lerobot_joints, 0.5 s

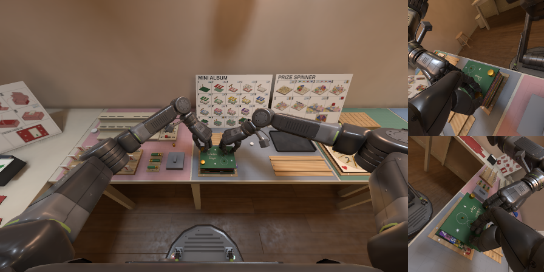R joints 79 44 -94 93 110 -51 -53, 456 -117 76, 0 0 -100, 0 100 0, 8, tips 16 35 124, 24 58 126, 6 59 125, -10 40 66, -22 39 59. L joints 64 16 -63 68 93 -85 -75, 477 8 77, 1 -1 -100, 49 87 0, 6, tips 19 -39 123, 25 -64 126, 4 -56 124, -10 -41 57, -22 -41 51. Torso joints 314. Base. Head 0 47. Camera 89 -3 602, 66 0 -75, 0 -100 0
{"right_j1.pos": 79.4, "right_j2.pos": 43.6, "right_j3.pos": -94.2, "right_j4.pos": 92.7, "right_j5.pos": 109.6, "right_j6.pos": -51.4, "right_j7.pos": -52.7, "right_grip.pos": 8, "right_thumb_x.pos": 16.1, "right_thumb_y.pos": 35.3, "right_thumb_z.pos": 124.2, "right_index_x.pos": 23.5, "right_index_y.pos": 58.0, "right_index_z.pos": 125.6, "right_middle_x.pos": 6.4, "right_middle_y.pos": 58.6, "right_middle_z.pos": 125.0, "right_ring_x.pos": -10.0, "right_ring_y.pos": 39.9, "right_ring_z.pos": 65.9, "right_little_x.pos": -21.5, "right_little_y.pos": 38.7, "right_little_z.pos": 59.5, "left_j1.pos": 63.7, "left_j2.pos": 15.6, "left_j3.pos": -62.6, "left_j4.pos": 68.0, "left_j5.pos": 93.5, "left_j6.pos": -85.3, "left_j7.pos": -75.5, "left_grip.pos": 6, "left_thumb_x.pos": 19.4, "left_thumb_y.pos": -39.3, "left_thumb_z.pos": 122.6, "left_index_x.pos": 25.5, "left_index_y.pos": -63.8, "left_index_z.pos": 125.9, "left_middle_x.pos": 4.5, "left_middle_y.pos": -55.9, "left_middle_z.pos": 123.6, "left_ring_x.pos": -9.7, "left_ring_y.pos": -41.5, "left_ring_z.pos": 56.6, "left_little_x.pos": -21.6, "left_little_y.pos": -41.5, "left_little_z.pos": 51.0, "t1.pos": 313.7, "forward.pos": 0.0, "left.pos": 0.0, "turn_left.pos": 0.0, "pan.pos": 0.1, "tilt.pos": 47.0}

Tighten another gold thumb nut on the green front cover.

{"right_j1.pos": 79.0, "right_j2.pos": 43.7, "right_j3.pos": -94.6, "right_j4.pos": 92.8, "right_j5.pos": 109.1, "right_j6.pos": -51.0, "right_j7.pos": -52.7, "right_grip.pos": 11, "right_thumb_x.pos": 14.0, "right_thumb_y.pos": 32.9, "right_thumb_z.pos": 125.1, "right_index_x.pos": 23.6, "right_index_y.pos": 58.0, "right_index_z.pos": 125.8, "right_middle_x.pos": 6.4, "right_middle_y.pos": 58.7, "right_middle_z.pos": 125.1, "right_ring_x.pos": -10.1, "right_ring_y.pos": 39.9, "right_ring_z.pos": 65.9, "right_little_x.pos": -21.1, "right_little_y.pos": 38.8, "right_little_z.pos": 59.4, "left_j1.pos": 63.8, "left_j2.pos": 15.7, "left_j3.pos": -62.9, "left_j4.pos": 68.3, "left_j5.pos": 94.2, "left_j6.pos": -87.3, "left_j7.pos": -76.6, "left_grip.pos": 0, "left_thumb_x.pos": 17.9, "left_thumb_y.pos": -57.6, "left_thumb_z.pos": 115.0, "left_index_x.pos": 21.4, "left_index_y.pos": -49.8, "left_index_z.pos": 120.9, "left_middle_x.pos": 6.0, "left_middle_y.pos": -49.6, "left_middle_z.pos": 120.6, "left_ring_x.pos": -10.2, "left_ring_y.pos": -43.7, "left_ring_z.pos": 55.3, "left_little_x.pos": -21.4, "left_little_y.pos": -41.7, "left_little_z.pos": 50.5, "t1.pos": 313.5, "forward.pos": -0.1, "left.pos": 0.1, "turn_left.pos": 0.0, "pan.pos": 0.1, "tilt.pos": 46.9}
